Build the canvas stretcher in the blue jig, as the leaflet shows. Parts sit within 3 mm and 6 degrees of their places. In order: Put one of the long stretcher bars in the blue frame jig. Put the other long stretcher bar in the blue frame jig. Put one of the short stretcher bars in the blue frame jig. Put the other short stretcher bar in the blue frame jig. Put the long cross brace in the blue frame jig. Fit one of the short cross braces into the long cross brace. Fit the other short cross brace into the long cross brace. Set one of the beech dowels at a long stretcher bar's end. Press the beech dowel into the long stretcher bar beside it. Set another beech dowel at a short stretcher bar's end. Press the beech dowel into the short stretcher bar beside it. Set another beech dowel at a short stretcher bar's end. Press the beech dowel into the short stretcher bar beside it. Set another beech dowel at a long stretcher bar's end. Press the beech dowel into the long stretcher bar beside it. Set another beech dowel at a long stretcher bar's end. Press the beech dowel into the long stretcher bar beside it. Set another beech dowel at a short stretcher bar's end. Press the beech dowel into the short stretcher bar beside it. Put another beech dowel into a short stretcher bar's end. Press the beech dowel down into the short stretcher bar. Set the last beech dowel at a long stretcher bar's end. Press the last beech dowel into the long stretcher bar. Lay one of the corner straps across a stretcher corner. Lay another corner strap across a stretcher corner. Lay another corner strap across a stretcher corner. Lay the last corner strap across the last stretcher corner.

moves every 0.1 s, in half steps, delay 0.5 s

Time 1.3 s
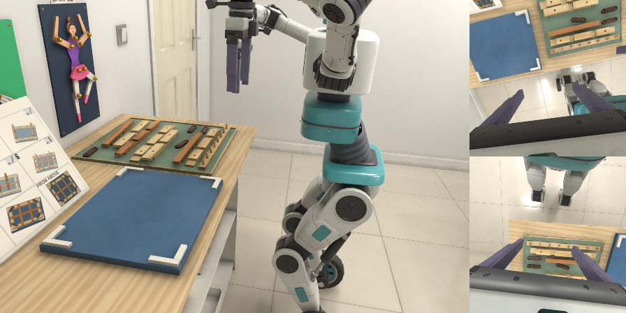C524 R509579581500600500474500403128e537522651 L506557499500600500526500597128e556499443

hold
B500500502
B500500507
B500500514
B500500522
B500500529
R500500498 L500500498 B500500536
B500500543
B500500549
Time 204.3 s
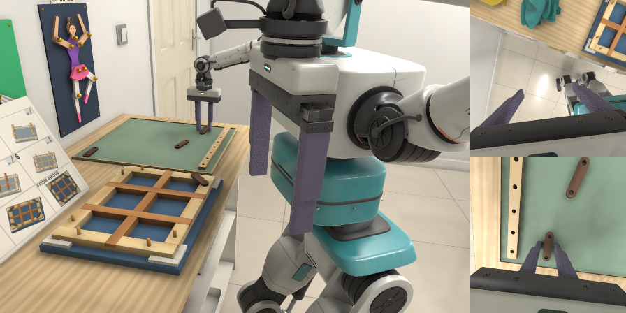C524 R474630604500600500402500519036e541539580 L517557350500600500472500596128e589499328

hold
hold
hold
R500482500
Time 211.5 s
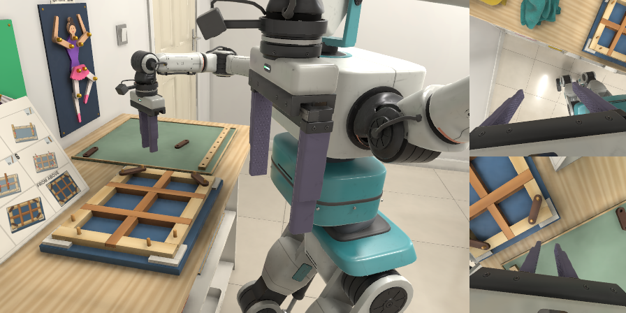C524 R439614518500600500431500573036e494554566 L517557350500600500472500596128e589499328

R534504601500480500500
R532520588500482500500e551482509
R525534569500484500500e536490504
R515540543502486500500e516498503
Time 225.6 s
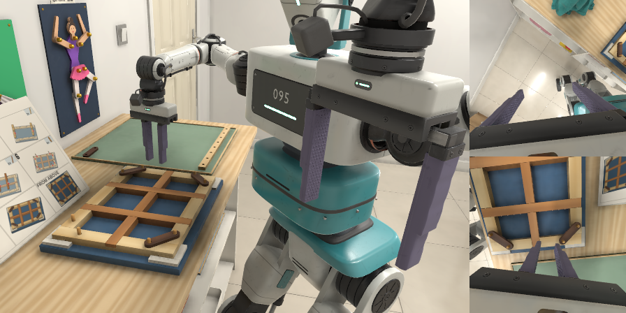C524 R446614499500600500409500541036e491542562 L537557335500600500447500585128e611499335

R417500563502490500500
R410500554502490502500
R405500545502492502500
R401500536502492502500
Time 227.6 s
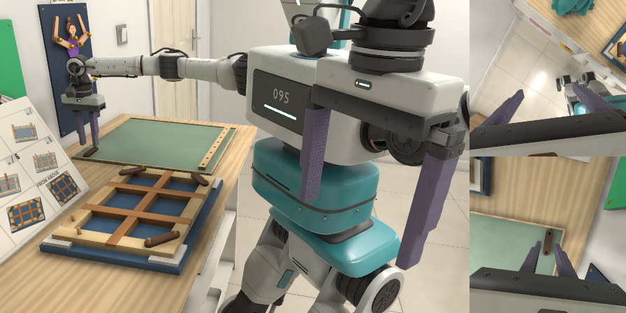C524 R380623541500600500401500515036e455553538 L537557335500600500447500585128e611499335

R500514500
R500508500
R500504500
hold
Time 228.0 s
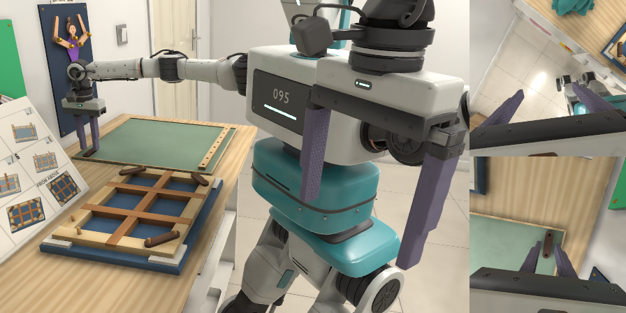C524 R380629541500600500401500515036e455554537 L537557335500600500447500585128e611499335

hold
R500500500500498500464
hold
R500500500500500500500
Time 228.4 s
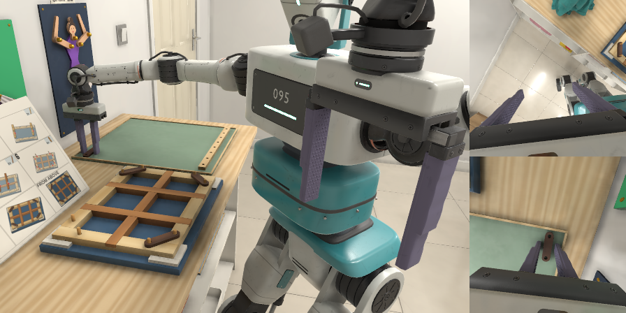C524 R380631540500600500401500515036e455555537 L537557335500600500447500585128e611499335

hold
hold
hold
hold
hold
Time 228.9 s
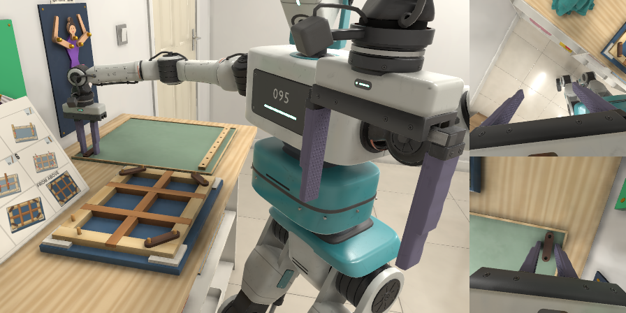C524 R380631540500600500401500515036e455555537 L537557335500600500447500585128e611499335

R500480500
R504458499
R521440493500496500500
R541432487500490500500
R567444477500486500500
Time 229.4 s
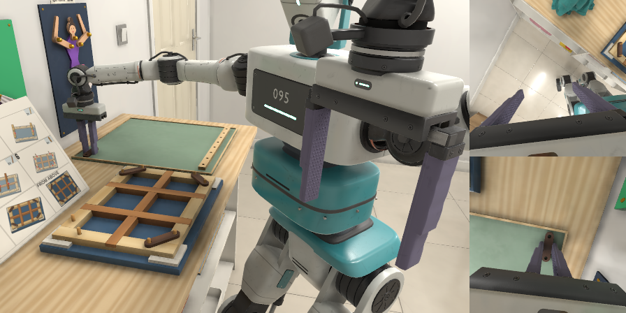C524 R380631540500600500401500515021e455555537 L537557335500600500447500585128e611499335

R589464466498486498500
R602484458498486498500
R604496450498484498500e571478546
R599502443498484498500e561486534
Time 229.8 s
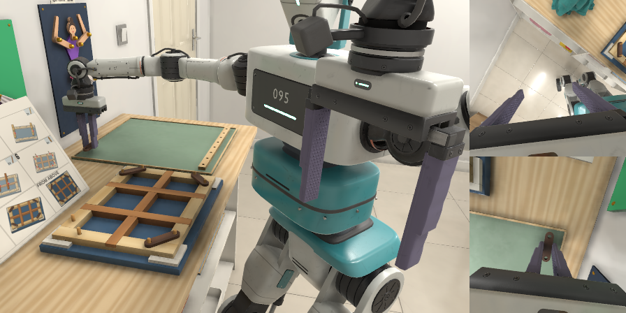C524 R382623540500600500401500513021e457552540 L537557335500600500447500585128e611499335

R593502438498484498500e551488525
R590502432496484497500e538490516
R584502423496486497500e527494511
R573502415498486498500e504498501
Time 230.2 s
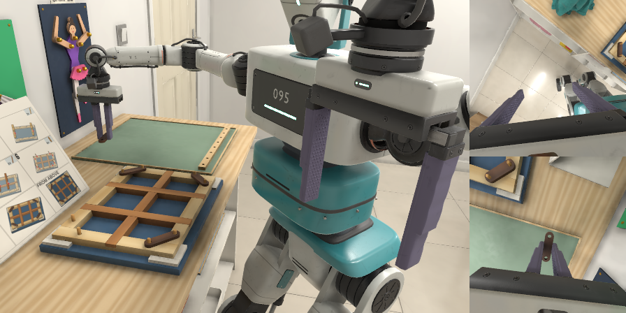C524 R402614532499600501400499501021e477545556 L537557335500600500447500585128e611499335

R564500407498484498500e481506491
R551500399498484498500
R538502395498486498500
R522502392498486498500
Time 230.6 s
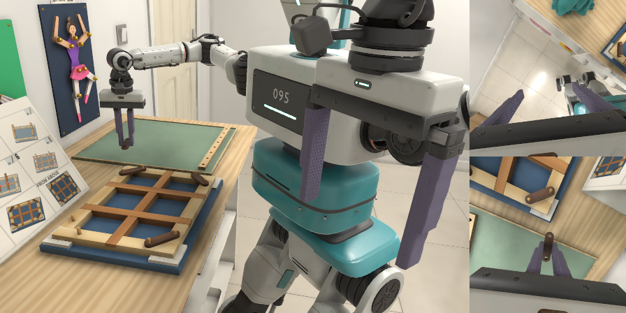C524 R420614520499600501400499491021e485543560 L537557335500600500447500585128e611499335

R510500390498484498500
R498500388500484500500
R486500388500486500500
R478500391498484500500
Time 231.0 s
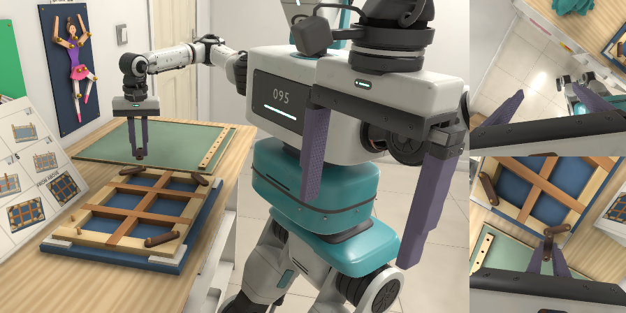C524 R434614500499600500402499480021e482544559 L537557335500600500447500585128e611499335

R471500392498484502500e428512409
R465500395498486502500e437512402
R459498396500486502500e447514404
R456502399500484500500e456508401
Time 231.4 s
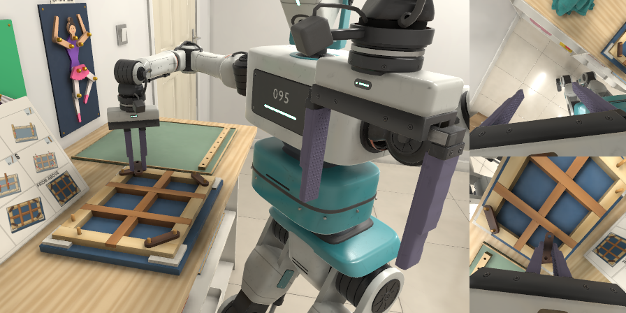C524 R437614473500600501406500467021e458551542 L537557335500600500447500585128e611499335

R451500403498484502500
R452500411498486502500
R456502424500488502500
R467508444500490502500
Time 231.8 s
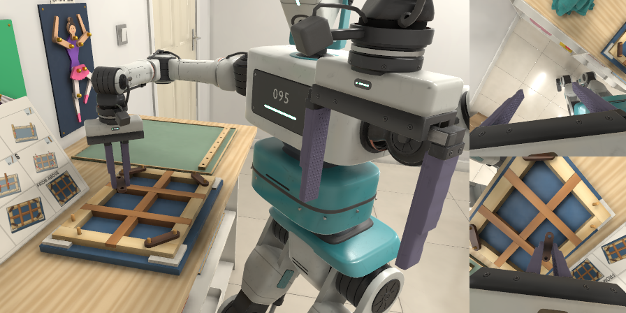C524 R431614453500600500409500458021e447554526 L537557335500600500447500585128e611499335

R478512464498494502500
R487508484
hold
hold
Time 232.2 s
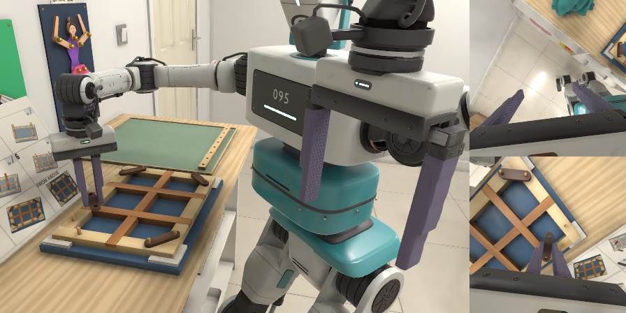C524 R420614429501600501415501447021e438555499 L537557335500600500447500585128e611499335

hold
hold
R503506496500494500500
R503510494500492500500
